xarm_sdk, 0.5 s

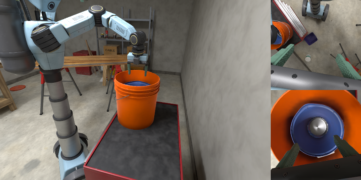R 456 -366 346, 10 11 -99, 73 -68 -1, 90. L 289 80 759, 0 0 -100, 0 100 0, 110. Camera 26 -1038 628, 47 76 -45, 86 -52 3
right.set_servo_cartesian([456.0, -366.2, 345.7, -179.5, -8.6, 46.8])
right.set_gripper_position(698)
left.set_servo_cartesian([289.2, 79.6, 759.0, -180.0, 0.0, -180.0])
left.set_gripper_position(850)

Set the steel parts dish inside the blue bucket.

right.set_servo_cartesian([447.0, -364.1, 359.0, -179.5, -7.0, 20.5])
left.set_servo_cartesian([289.5, 79.9, 758.9, -180.0, 0.0, -180.0])
